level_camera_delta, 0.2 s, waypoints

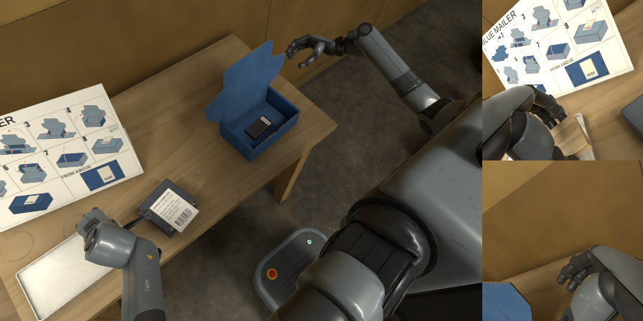R 229 752 808, -77 41 -49, -53 1 85, 52, tips 17 12 124, 27 81 125, 6 81 125, -16 82 121. L -290 781 204, 0 100 0, 80 1 -60, 45, tips 17 -19 123, 27 -80 124, 6 -80 124, -16 -80 121. Base. Camera 1694, 5 88 47, 100 -5 0

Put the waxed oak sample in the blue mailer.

R500500500t500501500i500500500m500500500r500500500 L546488541500500500485t502480496i499513498m500504499r500503500 B500500500
